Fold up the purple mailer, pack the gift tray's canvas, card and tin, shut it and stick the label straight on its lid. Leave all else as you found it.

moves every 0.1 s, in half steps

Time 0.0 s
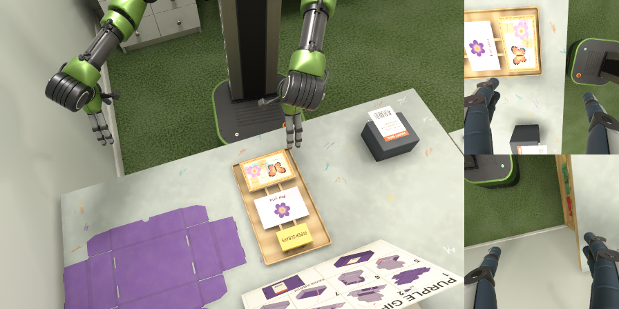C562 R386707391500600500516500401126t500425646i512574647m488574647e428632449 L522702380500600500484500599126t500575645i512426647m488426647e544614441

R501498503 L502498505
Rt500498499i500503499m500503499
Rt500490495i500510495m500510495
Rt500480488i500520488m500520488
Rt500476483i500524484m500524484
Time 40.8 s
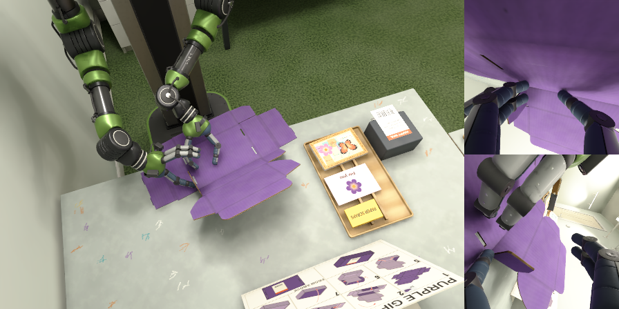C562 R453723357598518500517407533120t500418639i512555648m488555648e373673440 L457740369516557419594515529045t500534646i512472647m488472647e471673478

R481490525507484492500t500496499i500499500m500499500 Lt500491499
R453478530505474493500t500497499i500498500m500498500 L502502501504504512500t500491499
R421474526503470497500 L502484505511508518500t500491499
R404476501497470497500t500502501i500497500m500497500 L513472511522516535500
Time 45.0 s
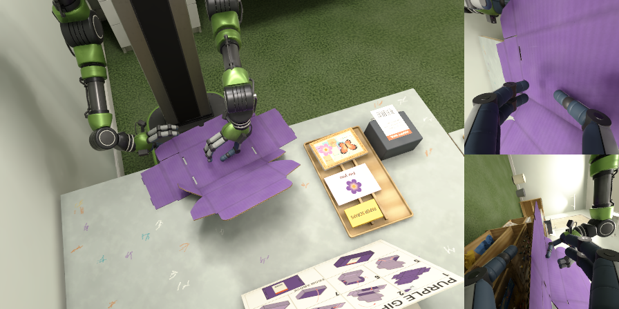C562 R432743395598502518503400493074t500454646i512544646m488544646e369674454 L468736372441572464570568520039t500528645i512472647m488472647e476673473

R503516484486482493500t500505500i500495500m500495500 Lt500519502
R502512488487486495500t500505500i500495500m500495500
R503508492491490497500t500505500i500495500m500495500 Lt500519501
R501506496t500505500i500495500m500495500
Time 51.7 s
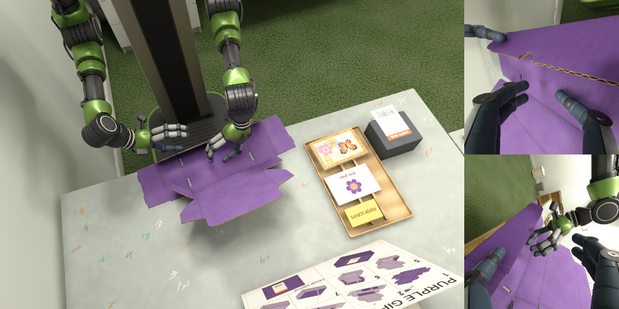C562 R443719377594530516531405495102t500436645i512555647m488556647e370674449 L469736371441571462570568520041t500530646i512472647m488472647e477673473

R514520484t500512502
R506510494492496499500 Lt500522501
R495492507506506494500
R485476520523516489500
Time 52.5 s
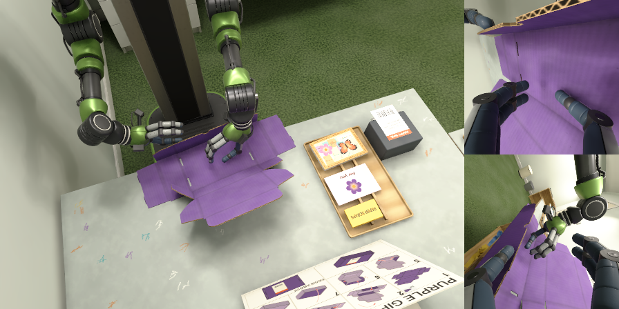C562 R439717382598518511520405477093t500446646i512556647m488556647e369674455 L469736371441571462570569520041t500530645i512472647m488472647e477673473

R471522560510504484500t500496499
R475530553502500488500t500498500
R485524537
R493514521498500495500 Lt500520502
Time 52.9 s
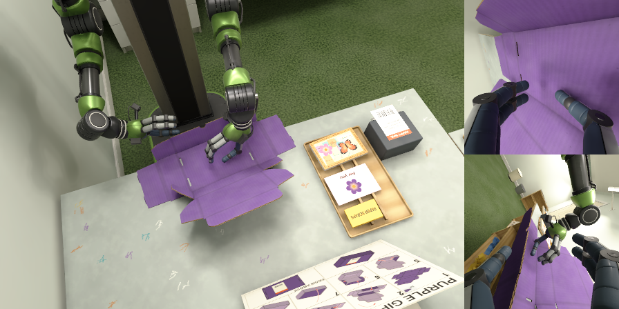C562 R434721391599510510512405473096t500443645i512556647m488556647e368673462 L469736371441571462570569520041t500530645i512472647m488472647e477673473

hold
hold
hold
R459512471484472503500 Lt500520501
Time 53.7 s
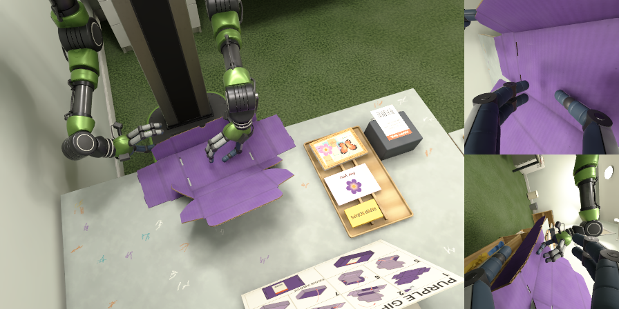C562 R421726383591516538519402495096t500443646i512556647m488556647e370674444 L469736371441572463570568520040t500529645i512472647m488472647e477673473

R501488441
R538474439
R557472439497496501500
R573474449494496498500
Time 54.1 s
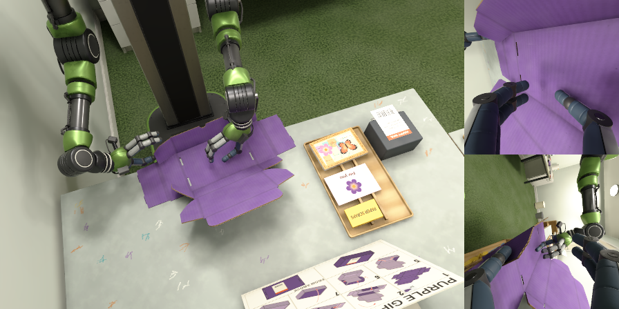C562 R423723374586520547521402503096t500443646i512556647m488556647e371672431 L469736371441572462570568520040t500530645i512472647m488472647e477673473

R583480468493492495500
R589488493491490495500
R590498516489488494500
R580506543483484494500t500501500
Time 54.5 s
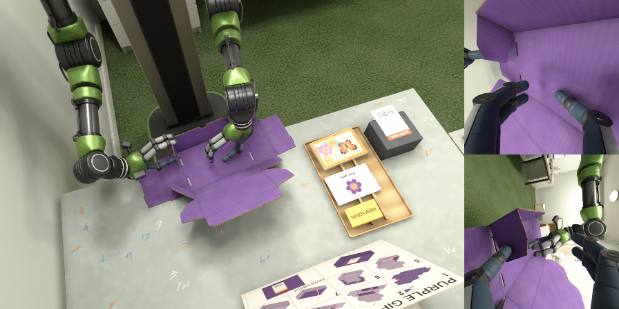C562 R437721370584520550519402508096t500442646i512556647m488556647e375670425 L469736371441572463570568520040t500529645i512472647m488472647e477673473

R567512562479480493500
R548516576477478492500 Lt500519502
R532520579480480491500
R516516563486484493500
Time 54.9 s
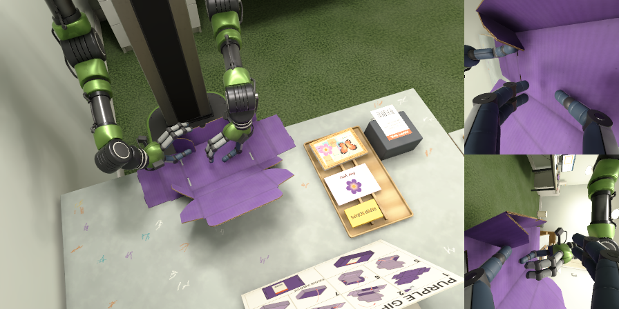C562 R446724381578523557513403522095t500443646i512556647m488556647e376672432 L469736371441572463570568520040t500529645i512472647m488472647e477673473

R507512541491490497500
hold
R499502502498500499500
R493490470508508503500
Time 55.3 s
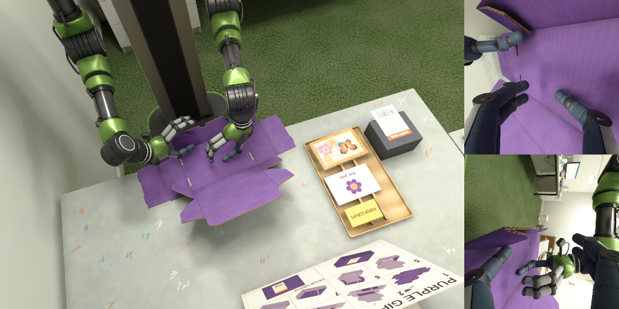C562 R447725386576525560510404526095t500443646i512556647m488556647e376672435 L469736371441572462570568520040t500529646i512472647m488472647e477673473

R486480438518518504500
R467476419523524508500
R446478418525526509500
R425486436520522509500
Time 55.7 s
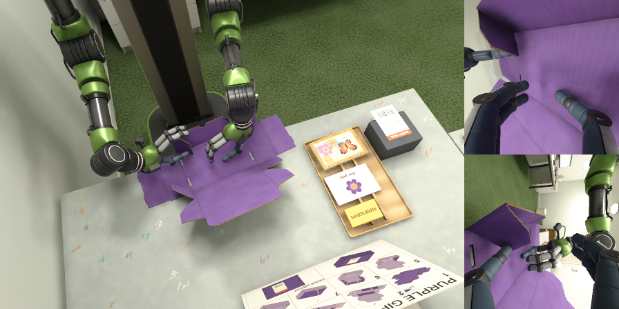C562 R442722375582521553516402515095t500443646i512556647m488556647e376671428 L469736371441572463570568520040t500529646i512472647m488472647e477673473

R410494454513518506500
R404506452494514498500
R408516436473512486500
R435516407457512479500
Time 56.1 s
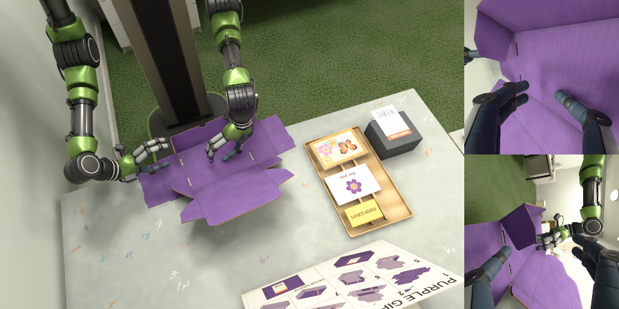C562 R428722366587521545517402513095t500443646i512556647m488556647e372670425 L469736371441572462570568520040t500529646i512472647m488472647e477673473

R472514386447510475500 Lt500519501
R519516379443508474500
R550522388447506475500
R550518424462506481500
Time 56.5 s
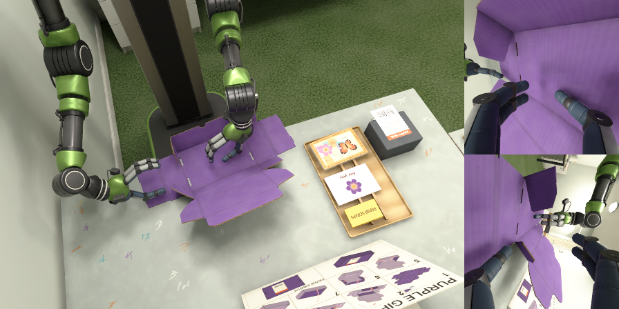C562 R427725347592519535503409541095t500443646i512556647m488556647e372666414 L469736371441572463570568520040t500529645i512472647m488472647e477673473

hold
R512504489
hold
hold
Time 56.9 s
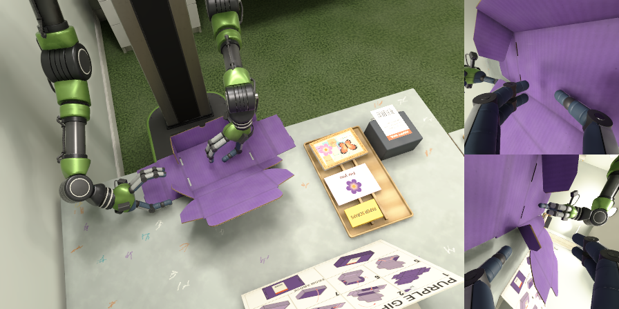C562 R430727341593517532500413549095t500443646i512556647m488556647e373665410 L469736371441572462570568520040t500529645i512472647m488472647e477673473

hold
Lt500519502
hold
R503498503
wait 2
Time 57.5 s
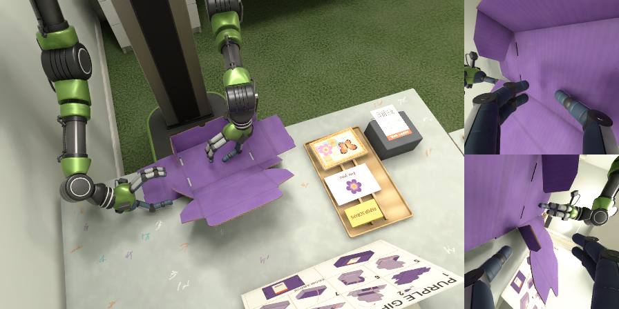C562 R431727342593518532500413549095t500443646i512556647m488556647e373665411 L469736371441572462570568520040t500529645i512472647m488472647e477673473

hold
R516480522502496501500t500495500i500505500m500505500
R527462543506494502500t500487500i500512500m500512500
R534450561509496503500t500488500
R533450564513498505500
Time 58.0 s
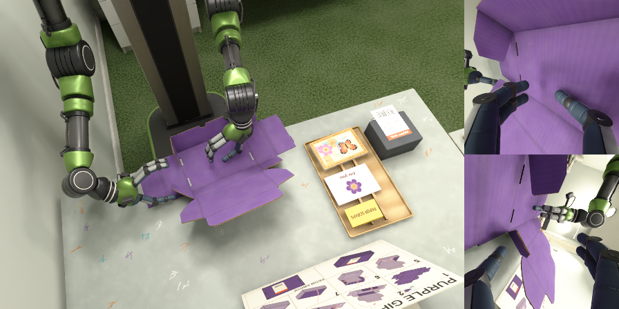C562 R434722347592518534500411546115t500433646i512565647m488565647e373667417 L469736371441572463570568520040t500529645i512472647m488472647e477673473

R538458562514506503500
R548468557516510501500
R561480551516516501500
R573492540515518501500
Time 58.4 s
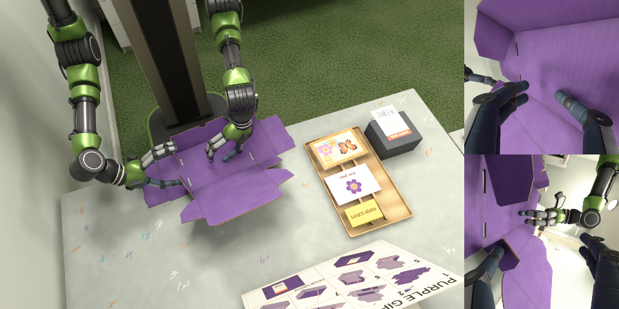C562 R441716356594517531504408539120t500430646i512568647m488568647e374671428 L469736371441572462570568520040t500529645i512472647m488472647e477673473

R579506530511520500500t500501500
R581516516508522496500
R576528501504522495500
R565532491504522495500
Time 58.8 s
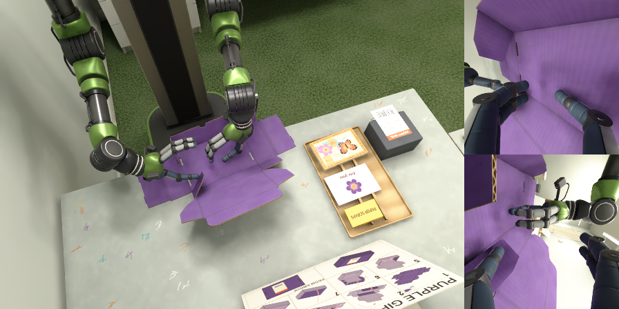C562 R454718359597515521507406533119t500431645i512568647m488568647e375672433 L469736371441572462570568520040t500529645i512472647m488472647e477673473

R546528489501516496500 Lt500518502
R527520490501510498500
hold
R500500500
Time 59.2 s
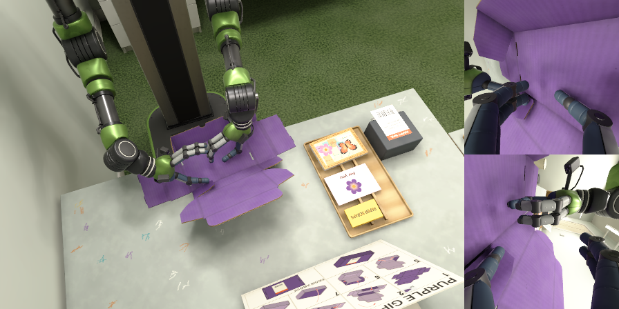C562 R460722357598513514508406532119t500431646i512568647m488568647e377671431 L469736371441572463570568520040t500529645i512472647m488472647e477673473

R478484509499492502500
R452468517499484504500
R424460512496476505500
R407466499494472504500
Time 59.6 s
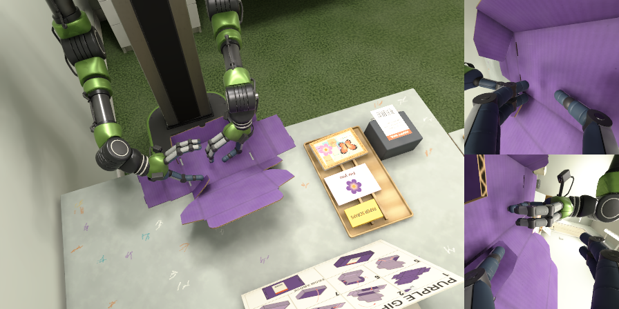C562 R454718359597515520507406533119t500431646i512568647m488568647e375672433 L469736371441572462570568520040t500529645i512472647m488472647e477673473

R404482479489472500500
R411498465487476502500 Lt500519502
R434510471495494520500
R460516488505512540500
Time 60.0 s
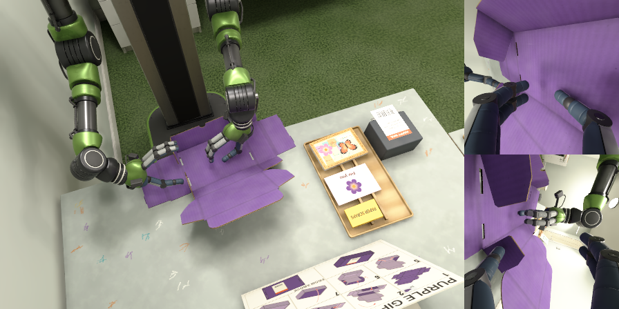C562 R439717355593519531506408539119t500431646i512568647m488568647e374671427 L469736371441572463570568520040t500529645i512472647m488472647e477673473

R477518505514526558500
R487520512516532563500
R490526509514530556500
R494536506511524542500
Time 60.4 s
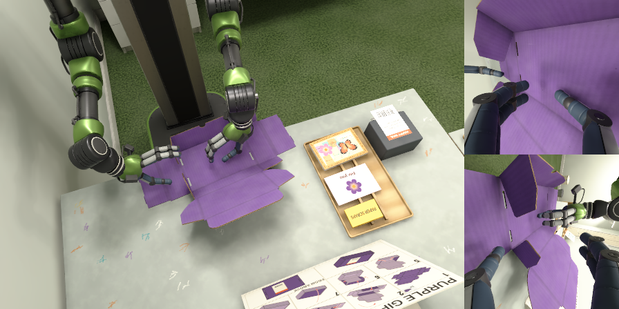C562 R436721356587546520540413528119t500431646i512568647m488568647e374672433 L469736371441572462570568520040t500529646i512472647m488472647e477673473

R495540502508514526500
R497538501
R499526502
hold
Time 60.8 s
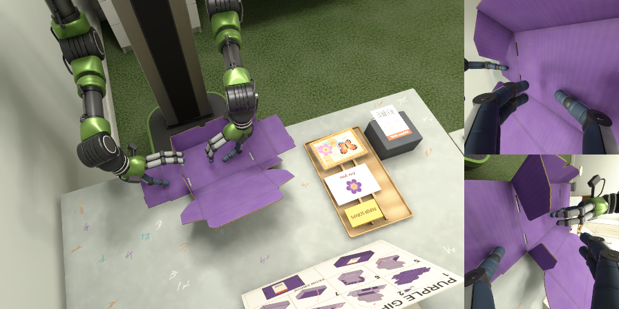C562 R435727355582555516551417522117t500433646i512568647m488568647e375672433 L469736371441572463570568520040t500529646i512472647m488472647e477673473

hold
Rt500496499
hold
Rt500494499
R503506503 L497512508t500518502
R503508503t500493498 L500508506
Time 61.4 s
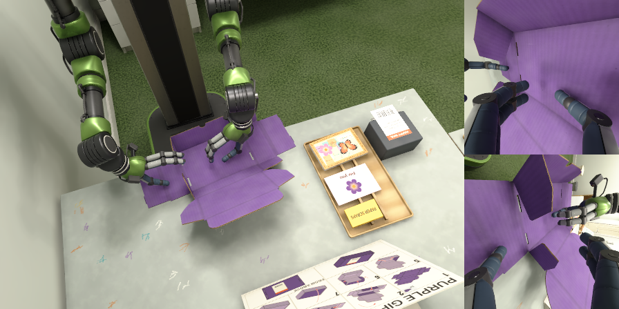C562 R435727355581556516552418522116t500434647i512568647m488568647e375672433 L469736371441572462570568520040t500530646i512472647m488472647e477673473

R500508506501502498500 L498506506
R496508511501506496500t500492497 L496506505502506501500
R490508518501510496500t500491497 L494508504502510501500
R485508524501514496500t500490497 L492508504502516501500t500516501
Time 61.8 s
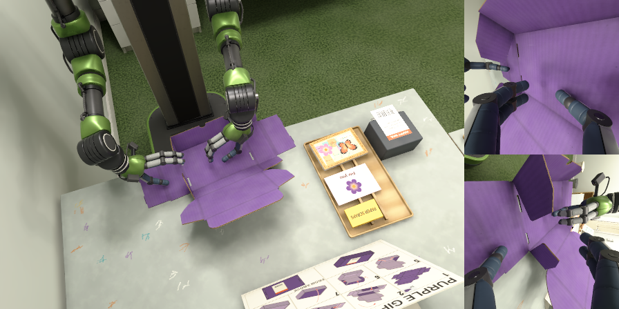C562 R434728356582556513553418521115t500435647i512568647m488568647e374672434 L469736371440572465571568518042t500531646i512472647m488472647e477673472

R482506528503516499500t500489496 L489510502502516501500
R482506528503516499500t500488496 L489510502502516501500t500515501
R484508522503512499500t500487495 L489510502502512501500t500513501
Rt500487495
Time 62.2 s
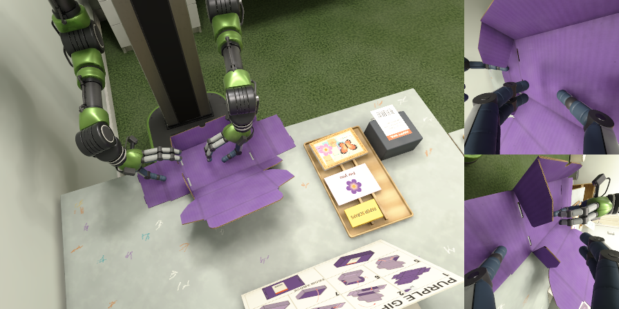C562 R432727359583555506554418517116t500434647i512568647m488568647e372673441 L468735371438572470573568513044t500533646i512472647m488472647e477673470

Rt500486495 Lt500511501
R495508507 Lt500510501
Rt500485495 Lt500509501
Rt500484494 Lt500508501
R497506503 Lt500507501
R499488485504498499500t500483494 L496506501
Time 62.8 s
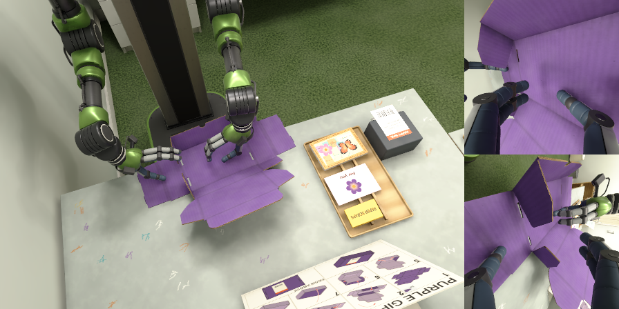C562 R432727359583555505554417517117t500434646i512568647m488568647e372673442 L468735371438573471573567513044t500533646i512472647m488472647e477673470

R501470462504494499500t500483493 L500502500t500506501
R503468429502490501500t500484493
R506478405500486500500 Lt500505501
R507494394500484500500t500507503 L499502502t500504501
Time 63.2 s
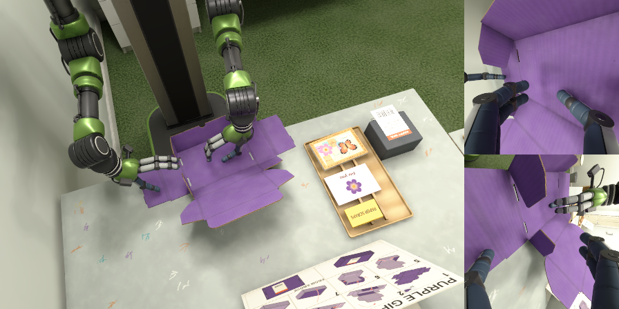C562 R432724348583555511553417518126t500417640i512568647m488568647e374672431 L468735371437573471572568513044t500533646i512472647m488472647e477673470

R508504399500484500500t500512506 L499502502t500503501
R506520428t500512506 Lt500502500
R503532461t500507503 Lt500502500
R495530496 Lt500502500
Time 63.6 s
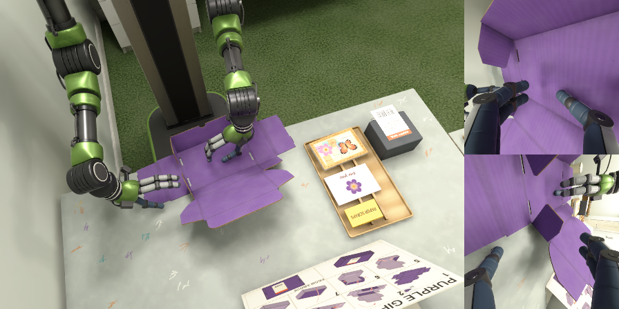C562 R433727336582555516551417521121t500430646i512568647m488568647e378666415 L468736371437572471572568513043t500532646i512472647m488472647e477673470

R490518516t500502500 Lt500501500
R486508527500504500500
R486504529500508500500t500498499
R486504529500512500500t500496499 Lt500499500
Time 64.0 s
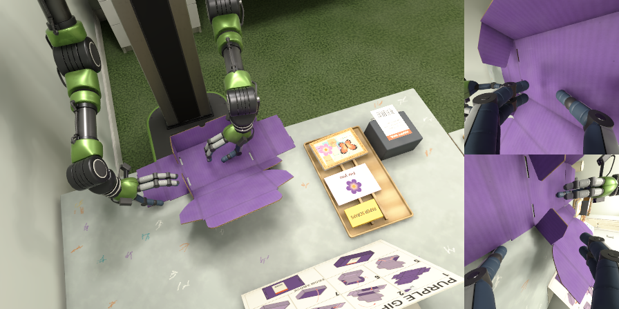C562 R431728339582555514552417521116t500434647i512568647m488568647e377668418 L468736371437572471572568513042t500532646i512472647m488472647e477673470

R484502528500514500500t500495498
R484502528501514498500t500494498
R487502525503512499500 Lt500499500
R492502518t500493498 Lt500499500
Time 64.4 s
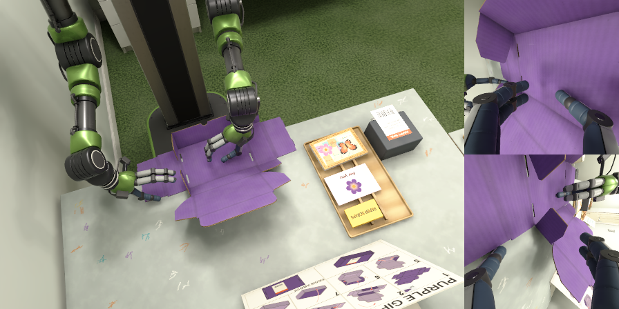C562 R429728343583555508553417517117t500434646i512568647m488568647e375670425 L468736371437572471572568513041t500531646i512472647m488472647e477673470

R495498513 L503494503
R502470513t500493498 L521468514499488504500t500499500
R505436521t500493498 L541436527497476508500
R516402546 L561412538496476511500
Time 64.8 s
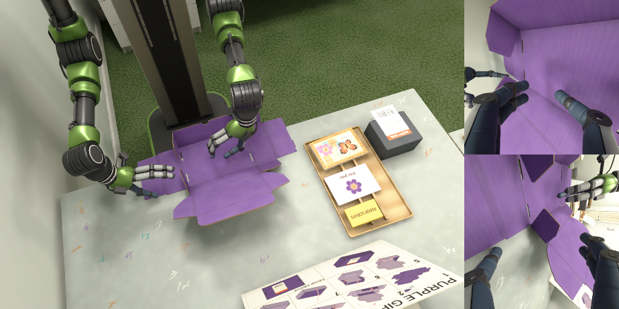C562 R429722344583555507554417516123t500427644i512568647m488568647e374671427 L472730373438570466569570518041t500530646i512472647m488472647e477673473

R524386576t500502501 L574406543492486516500
R551398598t500504501 L594434541483502524500
R577422607 L612472537475514529500
R606456604 L628506534467522533500
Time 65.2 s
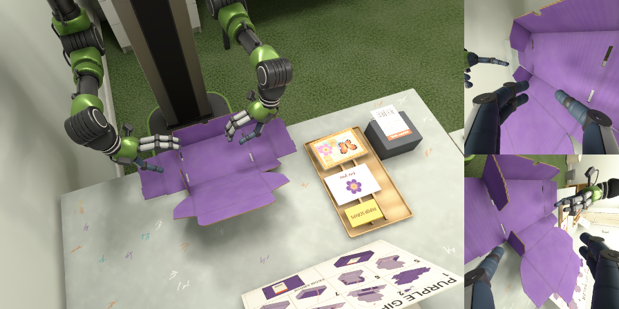C562 R438707360583555507554417516120t500431645i512568647m488568647e373673438 L487720380429558460559580510040t500530646i512472647m488472647e478674477

R623486598 L634524530464524536500
R623524585 L636530528462526536500
R614560574 L627530530463524534500
R590594552 L591520523473516522500
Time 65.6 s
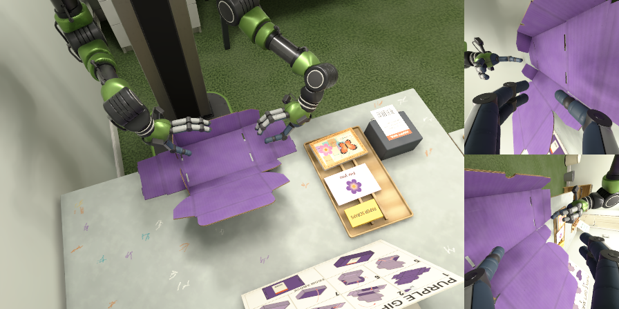C562 R458711373583555507554417516119t500431645i512568647m488568647e374673444 L509724384413533462541590485040t500530646i512472647m488472647e489672469

R566610536 L548510515
R536600519 L514502507495504502500
R514578509 L499498502
R501546503
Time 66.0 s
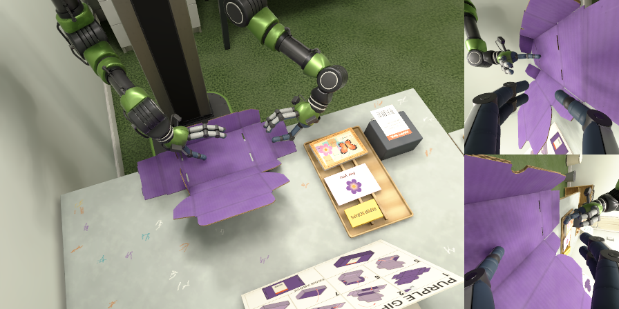C562 R465727376583555508553417516119t500431646i512568647m488568647e375673443 L513725385412529463538591480040t500530646i512472647m488472647e494670466

hold
hold
R501508503t500496499
Rt500494499
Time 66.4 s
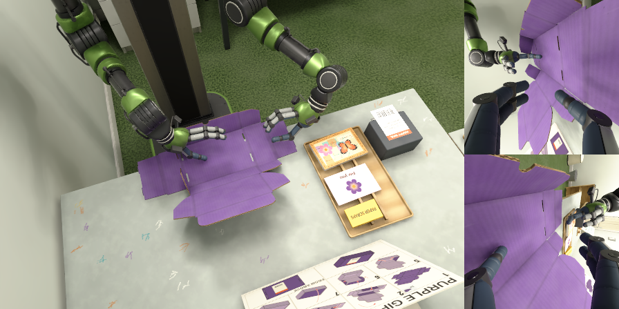C562 R464728376583556507554417516115t500435647i512568647m488568647e375673443 L513725385412529463538591480040t500530646i512472647m488472647e494670466

hold
R499508502t500492498 L512504489491500501500t500508500i500492500m500492500
R499512502t500491498 L536512468477502507500t500516500i500484500m500484500
R499514502t500490497 L548522441468504508500t500523500i500476500m500476500
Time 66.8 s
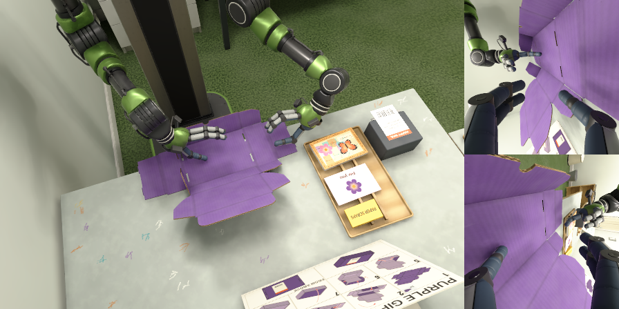C562 R464728376583556507554418516114t500436647i512568647m488568647e376673443 L515726382411525462536590474059t500539646i512463647m488463647e497669464

Rt500489497 L541530419469504504500t500521500i500478500m500478500
R501514503t500488496 L508530416479502499500
Rt500486495 L465520431t500507499m500493499
Rt500485495 L444504466
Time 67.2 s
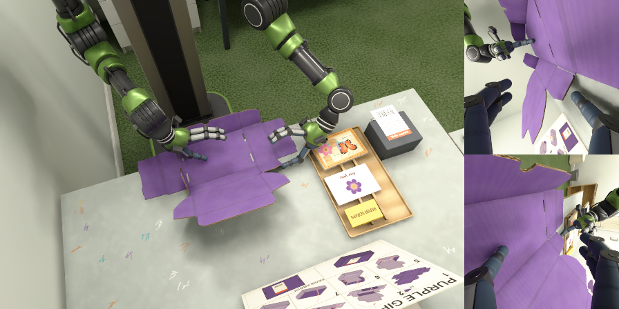C562 R464728376582557507555418516113t500437647i512568647m488568647e376673443 L516730369410519461534586463094t500556646i512445647m488445647e508662451

Rt500484494 L450484510501504503500
Rt500482494 L463466540504506506500
Rt500481493 L465452551510510508500
Rt500481493 L452450547514506509500
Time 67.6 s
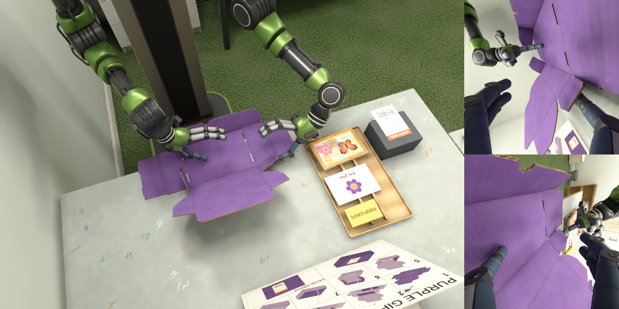C562 R464728376582556507555418516115t500436647i512568647m488568647e376673443 L509724375408518465531588464096t500558645i512445647m488444646e501666457

Rt500480492 L434452536516498510500
Rt500480492 L419462519516488510500
Rt500479491 L409476500515484512500
Rt500479491 L409492481513480511500t500498501
